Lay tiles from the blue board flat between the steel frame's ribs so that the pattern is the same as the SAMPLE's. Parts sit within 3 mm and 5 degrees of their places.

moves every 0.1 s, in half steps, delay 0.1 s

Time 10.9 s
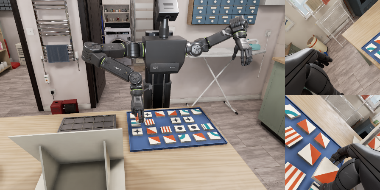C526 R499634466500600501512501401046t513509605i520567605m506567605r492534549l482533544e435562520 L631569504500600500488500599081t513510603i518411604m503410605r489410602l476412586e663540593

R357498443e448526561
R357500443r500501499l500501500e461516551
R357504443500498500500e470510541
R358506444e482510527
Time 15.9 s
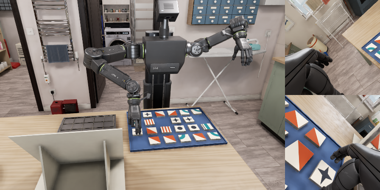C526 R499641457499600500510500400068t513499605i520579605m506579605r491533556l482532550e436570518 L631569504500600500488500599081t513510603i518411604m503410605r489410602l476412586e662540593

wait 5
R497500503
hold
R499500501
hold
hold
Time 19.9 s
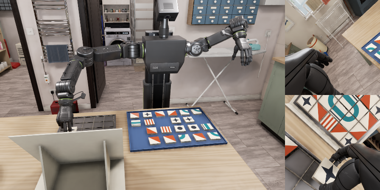C526 R418635442501600501512501401046t512508605i520567606m505566605r492534548l482533544e422573536 L630569504500600500488500599081t513510603i518411604m503410605r489410602l476412586e663540593

R463528494
hold
R496506501
hold
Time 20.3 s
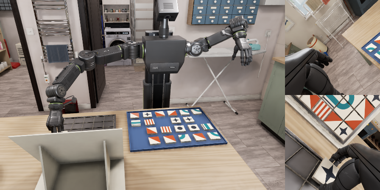C526 R409639440500600500512500401046t512508605i520567606m505566605r492534548l482533544e425576532 L630569504500600500488500599081t513510603i518411604m503410605r489410602l476412586e663540593

hold
hold
R501510499e507502487
R501522499500498500500e511508483
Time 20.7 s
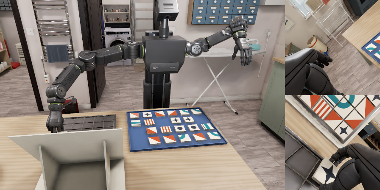C526 R409640440500600500512500401046t512508605i520567606m505566605r492534548l482533544e425577532 L630569504500600500488500599081t513510603i518411604m503410605r489410602l476412586e663540593

R501526499
R503522500
R501512501
hold
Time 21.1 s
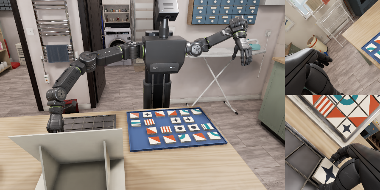C526 R409644440500600500513500401046t512508605i520567606m505566605r492534548l482533544e426578530 L630569504500600500488500599081t513510603i518411604m503410605r489410602l476412586e663540593

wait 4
R503498503
hold
hold
hold
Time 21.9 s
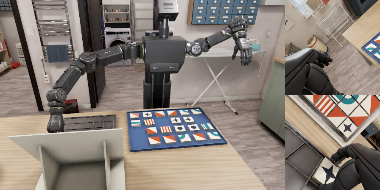C526 R409644440500600500513500401046t512508605i520567606m505566605r492534548l482533544e426578530 L630569504500600500488500599081t513510603i518411604m503410605r489410602l476412586e663540593

Rt500509499i500495499m500495499r500501499l500501500
Rt500503500i500498500m500498500
R503500503t500499500i500501500m500501500r500499500l500499500
R503498503t500499500i500502500m500502500r500499501l500499500
R501490504t500499500i500503500m500502500
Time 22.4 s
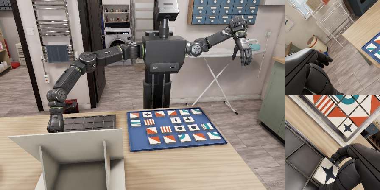C526 R409644440500600500513500401047t512507605i520567606m505567605r492535548l482534544e426578530 L630569504500600500488500599081t513510603i518411604m503410605r489410602l476412586e663540593

R504478501500498500500t500498500i500503500m500503500
R521460501500490500500t500495500i500508500m500507500r500500501l500500501
R544446501500478500500t500492500i500510500m500511500r500500503
R579446503500462500500t500495500m500509500l500500503
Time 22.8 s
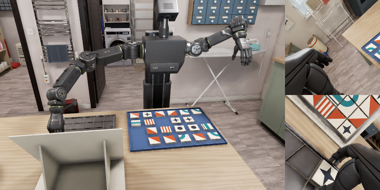C526 R410642440500600500514500401053t512505605i520571606m505570605r492534549l482533544e426577530 L630569504500600500488500599081t513510603i518411604m503410605r489410602l476412586e663540593

R610456502500450500500r500499503l501500503
R639472502500440500500r500501503e503484494
R654482501500436500500r500501503
R664490502501436499500r500501503l500500501
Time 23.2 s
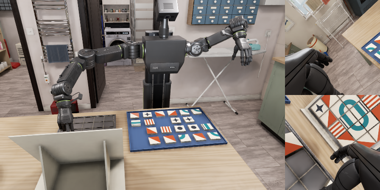C526 R425635440499600500537500407067t512499605i520579606m505579605r492533552l482533547e424574532 L630569504500600500488500599081t513510603i518411604m503410605r489410602l476412586e663540593

R667492502500436497500l500500501
R668496504500436497500l500500501
R667498502500434497500l500500501e544502448
R667498502501434499500l500500502e555500439
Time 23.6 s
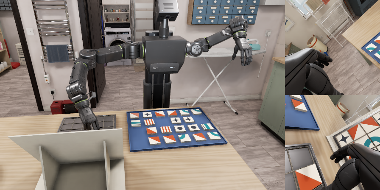C526 R451633440499600500567501426067t512499605i520579606m505579605r492534555l482533548e428573527 L631569504500600500488500599081t513510603i518411604m503410605r489410602l476412586e663540593

R667500502501434499500
R667500502501436499500
R667500502500436497500
R664502502500436497500e596512432
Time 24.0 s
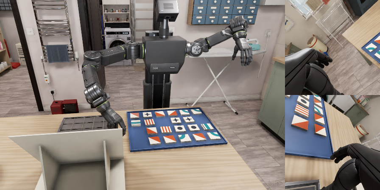C526 R481633440499600500591501459067t512499605i520579606m505579605r492534555l482533550e440575515 L631569504500600500488500599081t513510603i518411604m503410605r489410602l476412586e662540593

R661506502500436500500
R650510502500436500500
R636520502500438500500
R606532504499448499500
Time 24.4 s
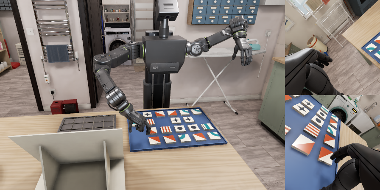C526 R504634439499600500599501489067t512499605i520579606m505579605r492534555l482533550e453576506 L631569504500600500488500599081t513510603i518411604m503410605r489410602l476412586e663540593

R576546505499462499500
R544538504499478499500
R520522503
hold
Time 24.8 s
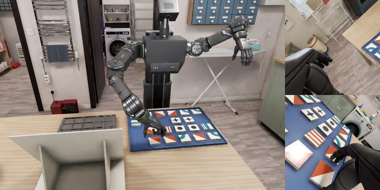C526 R519640440500600500599500514067t512499605i520579606m505579605r492534555l482533550e469582501 L631569504500600500488500599081t513510603i518411604m503410605r489410602l476412586e663540593

hold
R497500503500500500500
hold
hold
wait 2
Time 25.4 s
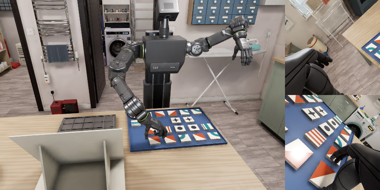C526 R519642440500600500599500516067t512499605i520579606m505579605r492534555l482533550e471583501 L631569504500600500488500599081t513510603i518411604m503410605r489410602l476412586e663540593

hold
R497498503
R496498501
hold
R497498503
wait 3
R500514503t500505500i500495500m500494500
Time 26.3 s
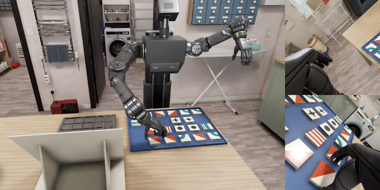C526 R519642440500600500599500516067t512499605i520579606m505579605r492534555l482533550e471583501 L631569504500600500488500599081t513510603i518411604m503410605r489410602l476412586e663540593

R501528501t500510500i500490500m500489500
R501532501t500511500i500489500m500488500
R499524501t500502500i499500500m500499500
R499512501t501507500i500498500m500497500r500500499l500500499
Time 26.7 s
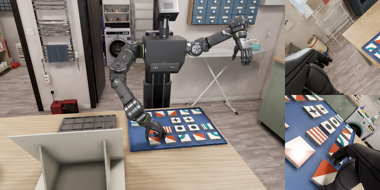C526 R519645440500600500599500516050t512507605i520570606m505570605r492534555l482533550e472585501 L631569504500600500488500599081t513510603i518411604m503410605r489410602l476412586e663540593

Rt501511499i500496500m500496499r500500497l501500498
Rt501513499m500494499
Rt500511499i499493500m500492499l501500498
Rt500511499i499493499r500500498l500500498
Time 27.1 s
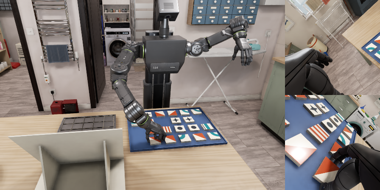C526 R519646439500600500599500516046t513511605i520569606m506569605r492534552l483533547e473586501 L631569504500600500488500599081t513510603i518411604m503410605r489410602l476412586e663540593

R497498503r500500498l500500498
R497486503r499500498l500500498
R494472503r499500498l500500498
R479450510500510500500e452462506
R458436520500522500500r500501498l500501498
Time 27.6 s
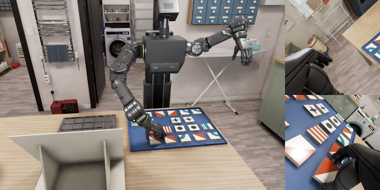C526 R519644439500600500599500516046t513510605i520569605m506569605r491534550l482533545e472585501 L631569504500600500488500599081t513510603i518411604m503410605r489410602l476412586e663540593

R424440534500538500500
R396452548500550500500
R372468558501560499500r500501498l500501499
R356478566501564499500e349468601
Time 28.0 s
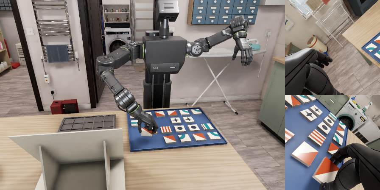C526 R505635445499600499600501491046t513510605i520569605m506569605r492535548l482534544e448576509 L631569504500600500488500599081t513510603i518411604m503410605r489410602l476412586e663541593

R349486567501564499500e363474612
R348492568501564499500e379480622
R348496568501564499500e394488626
R349496567501564499500e410496630
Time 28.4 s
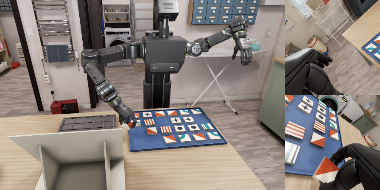C526 R480633456500600500590500456046t513510605i520569605m506568605r492536547l482535543e427572528 L631569504500600500488500599081t513510603i518411604m503410605r489410602l476412586e663540593

R349496567500564500500e423502632
R350498566500564500500e437508632
R349500567500564500500
R350500566500564500500
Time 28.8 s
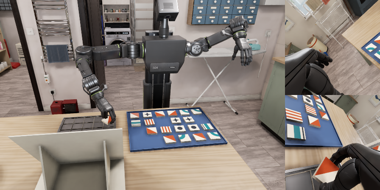C526 R456633466500600499568500427046t513510605i520569605m506568605r492536547l482535543e415573550 L631569504500600500488500599081t513510603i518411604m503410605r489410602l476412586e663540593

R349502567503564500500
R352504564501564501500e485516612
R360508561501564501500
R377512556501562501500
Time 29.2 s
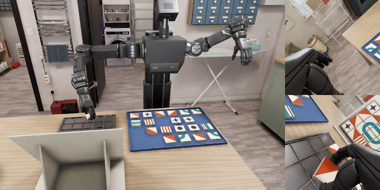C526 R432634476500600500538500408046t513510605i520569605m506568605r492536547l482535543e412575569 L630569504500600500488500599081t513510603i518411604m503410605r489410602l476412586e663540593

R403522544501552501500
R429530531501540501500
R459526519
R480516509499512501500
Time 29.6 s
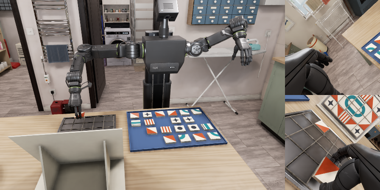C526 R419638482500600500515500401046t513510605i520569605m506568605r492536547l482535543e411576576 L630569504500600500488500599081t513510603i518411604m503410605r489410602l476412586e663540593

hold
R500500503
hold
hold
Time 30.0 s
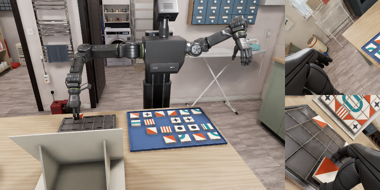C526 R417639482500600500512500401046t513510605i520569605m506568605r492536547l482535543e411576577 L630569504500600500488500599081t513510603i518411604m503410605r489410602l476412586e663540593

R501508501501498507500
R503518503501498513500
R503522503501498513500
R503518503
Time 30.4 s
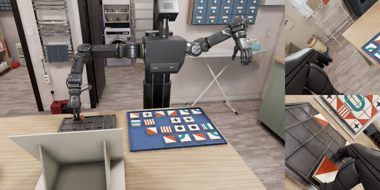C526 R417641482495600500513501401046t513510605i520569605m506568605r492536547l482535543e411576576 L630569504500600500488500599081t513510603i518411604m503410605r489410602l476412586e662540593

R503510503
R503504503499500501500
hold
hold
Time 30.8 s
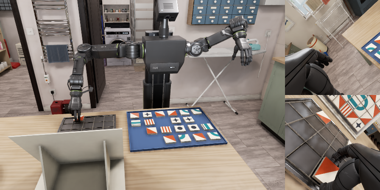C526 R417643482494600500513501401046t513510605i520569605m506568605r492536547l482535543e411575575 L630569504500600500488500599081t513510603i518411604m503410605r489410602l476412586e663540593

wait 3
R501498501
hold
hold
R501500501t500509499i500496500m500495499
Rt500503500i500499500m500498500
R501500501t500499500i500501500m500501500
R501498501t500499500i500501500
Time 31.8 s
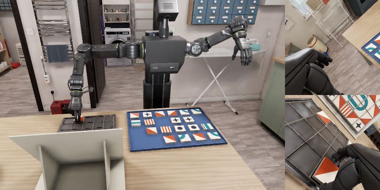C526 R418643482494600500513501401047t513510605i520569605m506569605r492536547l482535543e411575575 L631569504500600500488500599081t513510603i518411604m503410605r489410602l476412586e663540593

R501490501t500498500i500502500m500502500
R504478501t500498500i500503500m500503500
R518462501501500493500t500494500i500506500m500506500r500500501l500500501
R541452501500500486500t500492500i500508500m500508500r500498503l500499503
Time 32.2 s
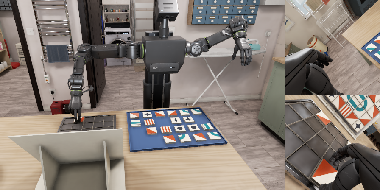C526 R418641482494600500513501401052t512507605i520572605m506571605r492536547l482535543e411575576 L630569504500600500488500599081t513510603i518411604m503410605r489410602l476412586e663540593

R575454498r500499505e501506501
R605464497500498492500r500499503l501499505
R627476497r500500502l500500503
R643484498r500500502
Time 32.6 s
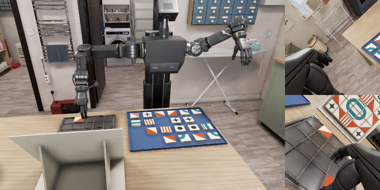C526 R430635481500600500513500401066t512500605i520579605m506578605r492534551l482534547e411576576 L630569504500600500488500599081t513510603i518411604m503410605r489410602l476412586e662540593

R650492502500498500500l500500501
R653494505r500500502
R653496508r500500502
R653496514499498499500l500500501
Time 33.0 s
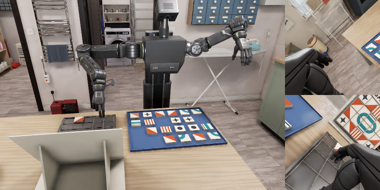C526 R454633481499600500514501401066t512500605i520579605m506579605r492534553l482534549e412575569 L631569504500600500488500599081t513510603i518411604m503410605r489410602l476412586e662540593

R651498518r500500502
R651498523
R650500528501498499500l501499501e539490378
R650498533e552488368
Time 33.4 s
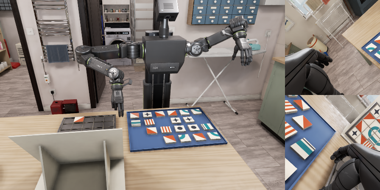C526 R478633484499600500514500401066t512500605i520579605m506579605r492534555l482534550e414574553 L631569504500600500488500599081t513510603i518411604m503410605r489410602l476412586e663540593

R649500538e569488363
R647500542499498499500e586494360
R649502546499496499500e604496361
R646506549e630478361
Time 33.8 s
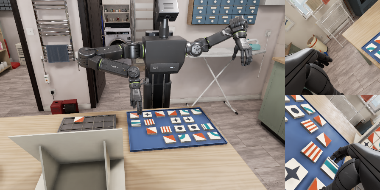C526 R502633490499600500515500401066t512500605i520579605m506579605r492534556l482533550e424572532 L631569504500600500488500599081t513510603i518411604m503410605r489410602l476412586e663540593

R636512550e645460371
R619518545e654448391
R592532535e640456419
R567544527e614466442
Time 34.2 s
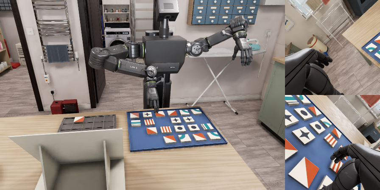C526 R524636497500600500517500401066t512500605i520579605m506579605r492534556l482533550e446568510 L631569504500600500488500599081t513510603i518411604m503410605r489410602l476412586e663540593

R537538517500498500500e575484467
Re538490484
hold
hold
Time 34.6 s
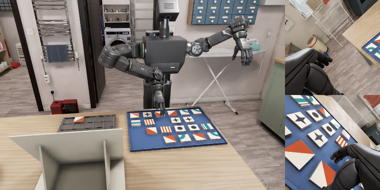C526 R531641500500600500517500401066t512500605i520579605m506579605r492534556l482533550e462564503 L631569504500600500488500599081t513510603i518411604m503410605r489410602l476412586e663540593

hold
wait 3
R496500501
hold
hold
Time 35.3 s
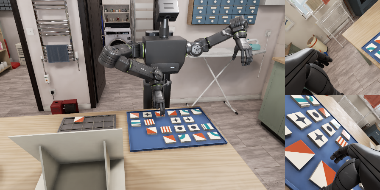C526 R531641500500600500517500402066t512500605i520579605m506579605r492534556l482533550e462563503 L631569504500600500488500599081t513510603i518411604m503410605r489410602l476412586e663540593

hold
hold
R499514501t500504500i500494500m500495500
R499528501t500510500i500489500m500489500
R499532501t500511500i500489500m500489500
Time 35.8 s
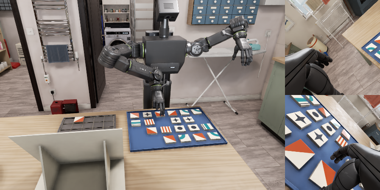C526 R531643500500600500517500402062t512501605i520576605m506576605r492534556l482533550e462565503 L631569504500600500488500599081t513510603i518411604m503410605r489410602l476412586e663540593

R499524501t500509500i500495500m500495500
Rt500502500i500497500m500497500
hold
Rt501506500i500496500m499496499r500500498l500500498
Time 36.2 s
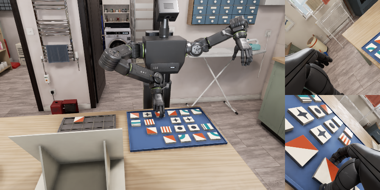C526 R531646499500600500517500402048t512508605i520569605m506569606r492534556l482533550e462567503 L631569504500600500488500599081t513510603i518411604m503410605r489410602l476412586e663540593

Rt501511499i500494500m499494499
Rt501512499r500500497l501500498
Rt501512499i499493499m500493499l501500498
R499488501r500500498
R494472500t500512499r500500498l500500498
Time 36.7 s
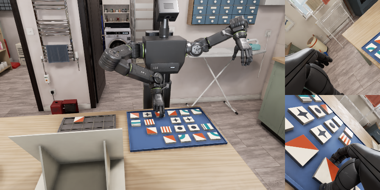C526 R531646500500600500517500402046t513509605i520567605m505567605r492534553l483533548e462567503 L631569504500600500488500599081t513510603i518411604m503410605r489410602l476412586e663540593

R480450494r500500498l500500498e470458516
R460436486e446448531
R429440472500502500500r500500498l500500498e410448551
R404454461e384462571
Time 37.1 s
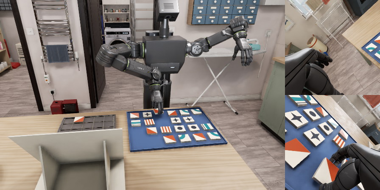C526 R526638497500600500517500402046t512509605i520567605m505567605r492534551l482533545e455560507 L631569504500600500488500599081t513510603i518411604m503410605r489410602l476412586e663540593

R380470454500504500500
R367482452r500501498l500501499e358518612
R358488455e358550632
R356492458500502500500e368568645
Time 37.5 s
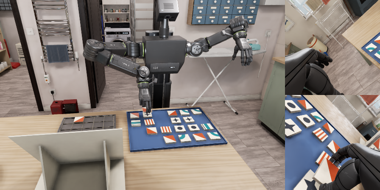C526 R509634490500600500516500401046t512509605i520567605m505567605r492534549l482533544e438559518 L631569504500600500488500599081t513510603i518411604m503410605r489410602l476412586e663540593

R353496467500504500500e393572647
R350498475e416556647
R349500482r499501499l500501499
R349500491499502501500
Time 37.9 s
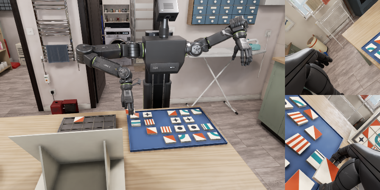C526 R485633485500600501515501401046t512509605i520567605m505567605r492535548l482534544e419569541 L631569504500600500488500599081t513510603i518411604m503410605r489410602l476412586e663540593

R350502498499502501500
R352504505499504501500
R361506509
R376512512e495526585
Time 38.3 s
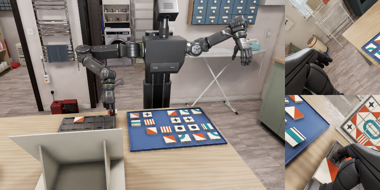C526 R458634484500600500513500401046t512509605i520567605m505567605r491535547l482535543e412576567 L631569504500600500488500599081t513510603i518411604m503410605r489410602l476412586e663540593

R404522512e499520558
R431530507500502500500e500514534
R460526506
hold
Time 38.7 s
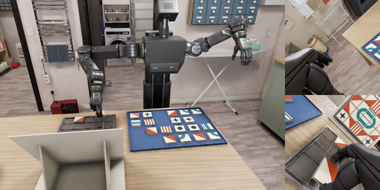C526 R446638485500600500512500401046t512509605i520567605m505567605r491535547l482535543e411578574 L631569504500600500488500599081t513510603i518411604m503410605r489410602l476412586e663540593

hold
hold
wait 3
R503498503
hold
